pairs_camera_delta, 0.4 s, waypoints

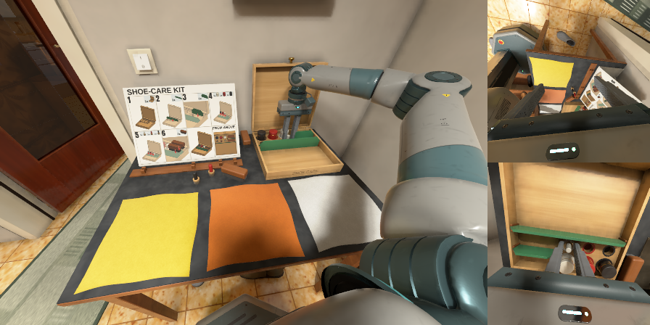R 204 -116 747, 0 75 66, -99 10 -11, 26. L -526 -21 290, 45 50 74, -45 -59 67, 128. Head -26 41. Camera 459, 0 -75 -66

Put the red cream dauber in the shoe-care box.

R: position x=+0 y=-28 z=-24 | L: position x=+0 y=+0 z=+0 rotation rx=+0.0 ry=+0.0 rz=+0.0
